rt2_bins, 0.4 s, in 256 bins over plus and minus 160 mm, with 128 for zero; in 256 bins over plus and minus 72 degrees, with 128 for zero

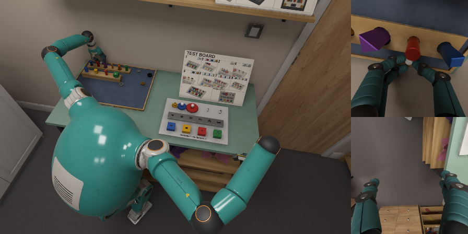R 271 -555 1013, 0 0 -100, 89 46 0, 126, tips 0 -75 146, 12 74 147, -12 74 147. L 498 649 830, 22 7 -97, -56 83 -7, 10, tips 0 14 145, 12 -15 146, -12 -10 146. Base. Camera -187 -487 1824, 50 33 -80, 60 -80 5

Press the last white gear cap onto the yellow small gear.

0 128 128 128 128 128 128 0 128 128 128 128 128 128 128 128 128 157 72 128 128 128 127 255 128 128 128 128 128 128 128 128 128 128 128 128
